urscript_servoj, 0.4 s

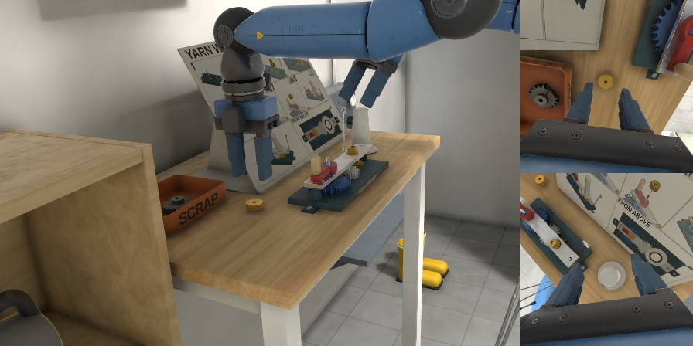R joints 2 -2 100 28 -79 123, 501 -127 122, 33 45 -83, 81 -59 1, 74. L joints 1 18 73 1 -91 89, 545 224 72, 0 -1 -100, -100 0 0, 41. Torso joints 817. Base. Camera 79 903 357, 52 -79 -33, -85 -53 -8
servoj([0.0350, -0.0272, 1.7457, 0.4904, -1.3774, 2.1485]) # right
rq_move(53) # right
servoj([0.0239, 0.3159, 1.2693, 0.0114, -1.5900, 1.5457]) # left
rq_move(143) # left
set_torso([0.817])
set_base([0.000, 0.000, 0.0000])

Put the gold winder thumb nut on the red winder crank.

servoj([0.0353, -0.0268, 1.7448, 0.4909, -1.3774, 2.1481]) # right
servoj([0.0220, 0.3191, 1.2196, 0.0023, -1.5362, 1.5498]) # left
set_base([0.000, 0.000, -0.0001])
